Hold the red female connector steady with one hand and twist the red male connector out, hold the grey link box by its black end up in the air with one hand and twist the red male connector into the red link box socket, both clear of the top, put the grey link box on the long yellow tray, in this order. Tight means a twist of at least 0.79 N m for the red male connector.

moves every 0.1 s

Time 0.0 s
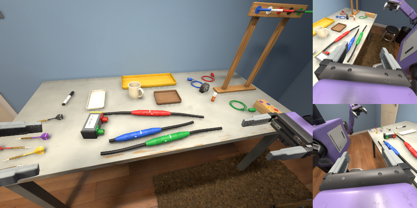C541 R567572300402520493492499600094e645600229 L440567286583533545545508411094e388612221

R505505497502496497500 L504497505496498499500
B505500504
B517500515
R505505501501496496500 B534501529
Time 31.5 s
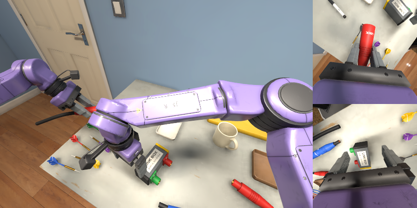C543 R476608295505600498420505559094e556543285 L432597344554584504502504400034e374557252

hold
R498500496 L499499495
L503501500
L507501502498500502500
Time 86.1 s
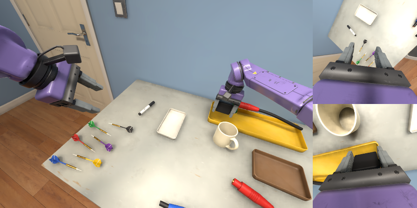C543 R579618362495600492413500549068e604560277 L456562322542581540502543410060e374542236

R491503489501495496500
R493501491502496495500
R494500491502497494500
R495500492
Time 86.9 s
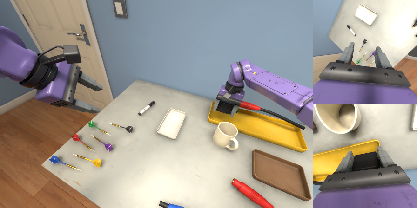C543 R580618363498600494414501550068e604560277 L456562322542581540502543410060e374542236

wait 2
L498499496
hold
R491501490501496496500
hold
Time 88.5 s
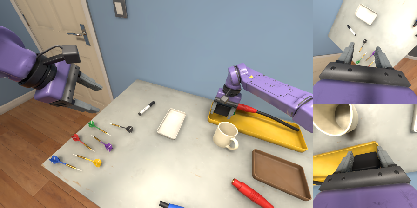C543 R578624363496600493413500549068e603562278 L455562322542581540502543410060e374543236

R489524489499496498500
R490522489
R491517489
R490513489500496497500
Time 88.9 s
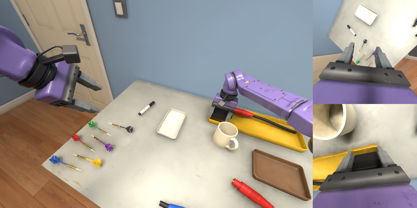C543 R577630363496600491413500549068e603565279 L455562322542581540502543410060e374543236

hold
hold
hold
hold
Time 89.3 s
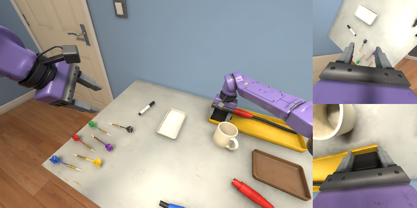C543 R578632364496600492413501550068e603566279 L455562322542581540502543410060e374543236

R488505487498495501510
R483506484497493501500
hold
hold
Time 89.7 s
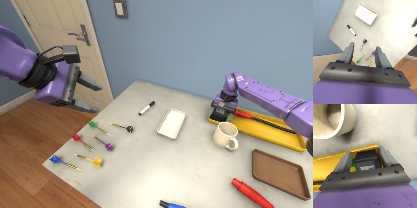C543 R578632364495599491413500550078e603566280 L456562323542581540502543410060e374543236

R483508485498493500504
hold
R483504484
R484499485499494499500
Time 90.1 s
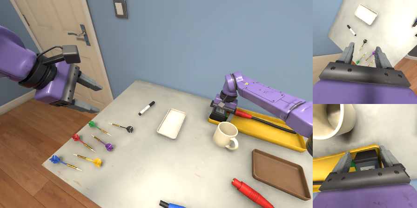C543 R578632364495600492413500550082e603566280 L456562323542581540502543410060e374543236

R485491486500495498500
R486480486503497497500
R487469485506499495500
R488457484509501494500
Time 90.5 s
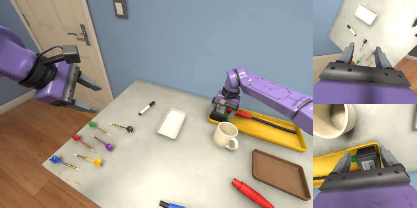C543 R578624364498600497415500553082e604563278 L456562323542581540502543410060e374543236

R488449481512503492500
R488443477514506490500
R488442475515507489500
R488445474515507489500
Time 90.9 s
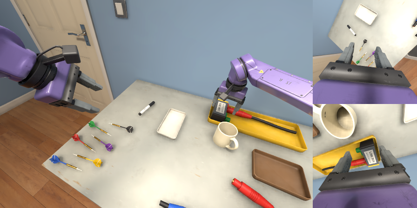C543 R577606360508599513420499560082e610556270 L456562323542581540502543410060e374543236

R490454477512506491500
R492465482509505493500
R495478487506503496500
R498489492
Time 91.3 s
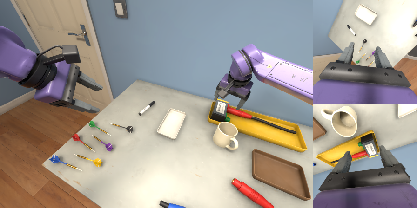C543 R574595356516596523423498564082e612550265 L456562323542581540502543410060e374543236

hold
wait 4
R501501498
R501502499
hold
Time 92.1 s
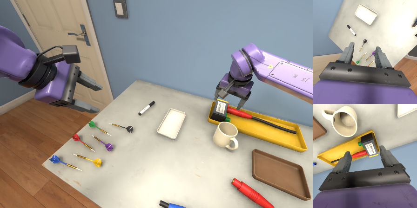C543 R574594355516596523423498564082e612550264 L456562323542581540502543410060e374543236

hold
hold
hold
hold
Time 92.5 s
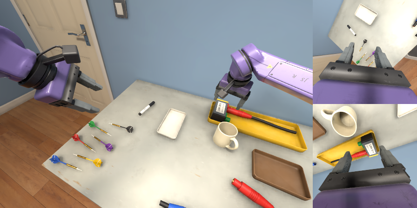C543 R574595356516596523423498564082e612550265 L456562323542581540502543410060e374543236

hold
hold
hold
hold
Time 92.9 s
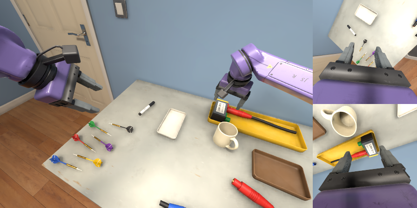C543 R574595356516596523423498564082e612550265 L456562323542581540502543410060e374543236

done
